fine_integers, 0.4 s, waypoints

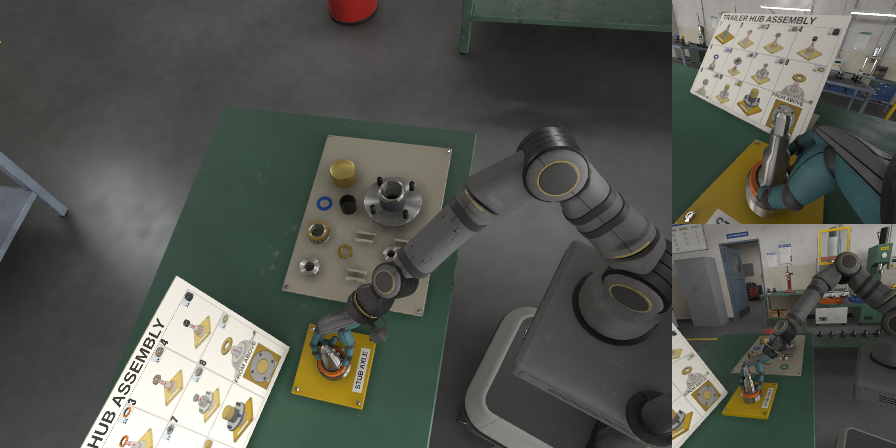R 467 345 41, -18 55 -82, 95 32 1, 25, tips 16 13 104, 15 65 105, 5 36 63. Base. Camera 201 484 1059, 35 -33 -88, -84 -52 -14
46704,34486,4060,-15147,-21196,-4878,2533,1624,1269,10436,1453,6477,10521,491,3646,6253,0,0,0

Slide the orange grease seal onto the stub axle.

46678,34225,4439,-15224,-21115,-4673,1033,1377,2234,10294,1404,5660,10357,491,3647,5958,-10,12,0
